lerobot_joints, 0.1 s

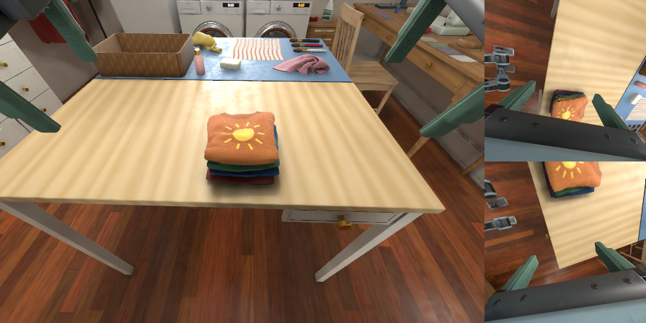R joints 157 45 -82 112 109 -105 -20, 455 -200 1060, 26 -1 -97, 97 0 26, 110. L joints 151 47 -75 112 -74 109 -22, 459 220 1058, 26 0 -97, 97 0 26, 110. Torso joints 273. Base. Camera 233 1 1171, 67 1 -75, 2 -100 0
{"right_j1.pos": 157.2, "right_j2.pos": 45.0, "right_j3.pos": -81.5, "right_j4.pos": 112.2, "right_j5.pos": 109.1, "right_j6.pos": -104.5, "right_j7.pos": -19.8, "right_grip.pos": 100, "left_j1.pos": 151.0, "left_j2.pos": 47.4, "left_j3.pos": -74.5, "left_j4.pos": 112.2, "left_j5.pos": -73.5, "left_j6.pos": 108.5, "left_j7.pos": -21.5, "left_grip.pos": 100, "t1.pos": 273.0, "forward.pos": 0.0, "left.pos": 0.0, "turn_left.pos": 0.0}

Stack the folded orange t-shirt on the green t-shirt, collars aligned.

{"done": true}
